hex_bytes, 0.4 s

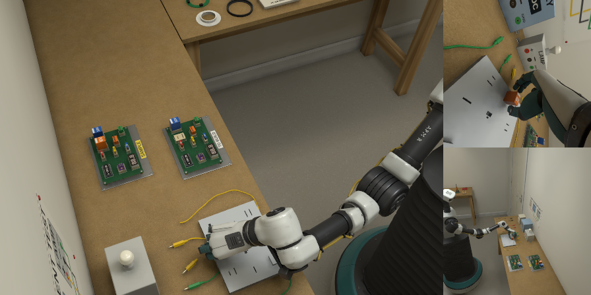R -11 1098 531, -22 84 49, -92 0 -40, 39, tips 15 19 125, 24 74 125, 6 74 125, -10 40 66, -21 39 59. Base. Camera 1140, -1 80 60, 100 1 0

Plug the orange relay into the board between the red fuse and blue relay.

8067F8801800800800B3B7FF84C8008017C57FE7F87BF801800800800800800800800800800
